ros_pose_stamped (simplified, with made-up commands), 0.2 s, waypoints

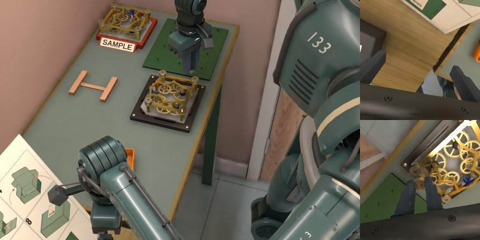R 317 -311 97, -3 0 -100, 73 68 -2, 18. L 456 205 137, 0 0 -100, 0 -100 0, 110. Base. Camera 331 665 940, 1 -68 -73, -100 -3 1
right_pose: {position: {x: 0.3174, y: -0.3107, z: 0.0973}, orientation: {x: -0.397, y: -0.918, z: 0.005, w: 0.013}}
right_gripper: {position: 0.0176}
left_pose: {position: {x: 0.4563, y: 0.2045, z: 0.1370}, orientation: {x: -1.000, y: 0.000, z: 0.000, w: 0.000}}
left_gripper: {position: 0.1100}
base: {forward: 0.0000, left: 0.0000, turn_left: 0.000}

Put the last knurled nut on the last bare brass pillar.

right_pose: {position: {x: 0.3225, y: -0.2728, z: 0.1019}, orientation: {x: -0.167, y: -0.986, z: 0.002, w: 0.014}}
right_gripper: {position: 0.0000}
base: {forward: -0.0002, left: -0.0001, turn_left: 0.000}
